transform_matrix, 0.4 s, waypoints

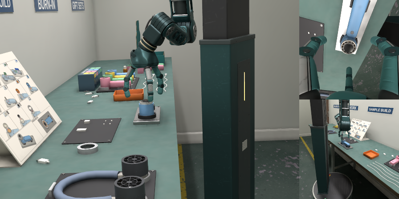R 110 183 98, 0 0 -100, -96 -27 0, 116, tips 0 -68 155, 57 33 155, -57 33 155. Base. Camera -669 1327 379, 54 -81 -21, -84 -55 -5
matrix: 0.268 -0.963 0.000 0.110 -0.963 -0.268 0.002 0.183 -0.002 -0.001 -1.000 0.098; gripper: 0.116; thumb: 0.000 -0.068 0.155; index: 0.057 0.033 0.155; middle: -0.057 0.033 0.155
base: 0.000 0.000 0.000

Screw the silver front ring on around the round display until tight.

matrix: 0.264 -0.965 0.000 0.110 -0.965 -0.264 -0.007 0.183 0.007 0.002 -1.000 0.098; gripper: 0.148; thumb: 0.000 -0.084 0.153; index: 0.072 0.042 0.153; middle: -0.072 0.041 0.153
